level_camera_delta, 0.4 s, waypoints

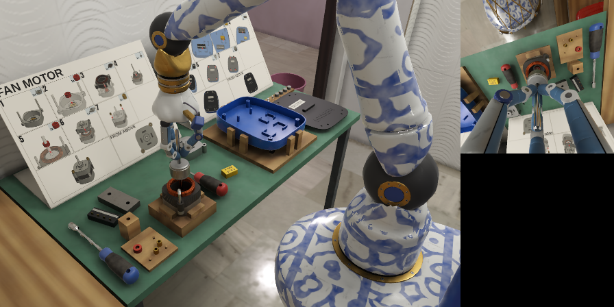R -102 503 708, 0 100 0, -100 0 -6, 3, tips 0 -9 146, 9 5 146, -8 5 147. Base. Camera 682, 1 58 81, 100 -1 0

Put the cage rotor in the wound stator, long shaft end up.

R500514500500500500497t500506497i491495495m509495494 B500500500
